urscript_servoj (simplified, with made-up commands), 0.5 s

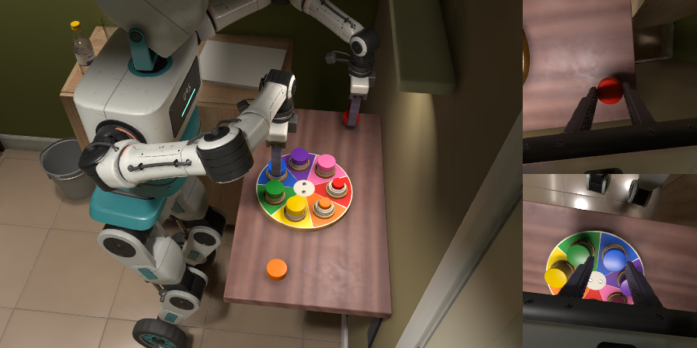R joints 117 10 -106 102 -65 75 -101, 369 15 89, 0 0 -100, -11 99 0, 60. L joints 106 42 -112 80 104 -81 42, 540 282 42, 0 0 -100, -12 99 0, 48. Torso joints 356. Base. Camera 527 -854 1094, -14 62 -77, 97 22 0
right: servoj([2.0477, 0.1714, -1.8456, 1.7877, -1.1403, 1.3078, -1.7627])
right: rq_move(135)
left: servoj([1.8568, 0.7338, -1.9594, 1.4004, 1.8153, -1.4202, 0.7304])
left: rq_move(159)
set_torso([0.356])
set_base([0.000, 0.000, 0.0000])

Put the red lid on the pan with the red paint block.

right: servoj([2.0775, 0.4763, -1.8671, 1.9086, -1.1551, 1.3904, -1.9306])
right: rq_move(115)
left: servoj([1.8935, 0.5273, -1.9078, 1.3867, 1.8783, -1.4612, 0.9179])
left: rq_move(179)
set_torso([0.357])
set_base([0.000, 0.000, -0.0001])
